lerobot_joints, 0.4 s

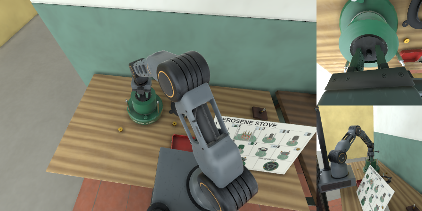R joints -40 46 86 0 48 35, 460 335 179, 0 -1 -100, 10 -100 1, 32. Torso joints 587. Base. Head 9 58. Camera 8 178 820, 52 8 -85, 16 -99 0
{"j1.pos": -39.9, "j2.pos": 45.6, "j3.pos": 86.4, "j4.pos": -0.3, "j5.pos": 48.4, "j6.pos": 34.6, "grip.pos": 34, "t1.pos": 587.4, "forward.pos": 0.0, "left.pos": 0.0, "turn_left.pos": 0.0, "pan.pos": 9.2, "tilt.pos": 58.4}

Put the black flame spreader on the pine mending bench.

{"j1.pos": -39.9, "j2.pos": 45.6, "j3.pos": 86.3, "j4.pos": -0.3, "j5.pos": 48.4, "j6.pos": 34.6, "grip.pos": 0, "t1.pos": 587.4, "forward.pos": 0.0, "left.pos": 0.0, "turn_left.pos": 0.0, "pan.pos": 9.2, "tilt.pos": 58.4}
